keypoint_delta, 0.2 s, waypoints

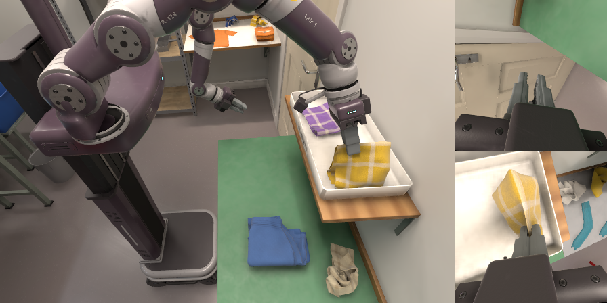R 258 438 401, 29 89 -35, -9 -34 -94, 4. L 17 685 896, 78 62 11, -62 78 -8, 13. Base. Camera 1653, -5 73 68, 100 7 0

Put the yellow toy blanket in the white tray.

R501509510499500500500504508 L501499501498501498498502499 B500500500
